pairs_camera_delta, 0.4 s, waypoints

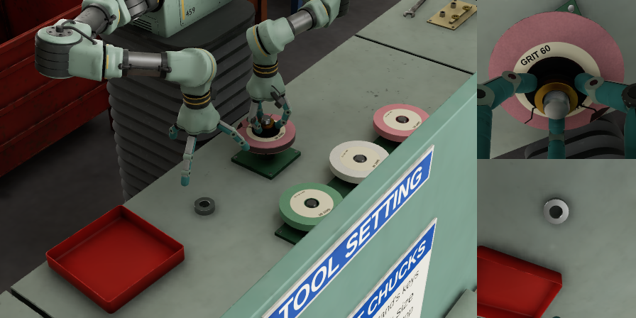R -85 -5 1765, 3 79 61, 68 43 -60, 142, tips 0 -101 134, 90 52 134, -90 52 134. L 69 -90 1943, 3 79 61, -63 49 -61, 43, tips 0 29 146, 25 -16 146, -26 -15 146. Base. Camera 1226, -3 -79 -61

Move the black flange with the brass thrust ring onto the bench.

R: position x=+0 y=-2 z=+0 thumb thumb_x=+0 thumb_y=+9 thumb_z=+6 index index_x=-9 index_y=-6 index_z=+7 middle middle_x=+9 middle_y=-6 middle_z=+6 | L: position x=+1 y=-55 z=-36 grip=-14 thumb thumb_x=+0 thumb_y=-30 thumb_z=-15 index index_x=-35 index_y=+22 index_z=-24 middle middle_x=+38 middle_y=+21 middle_z=-25 | base forward=+0 left=+0 turn_left=+0.0
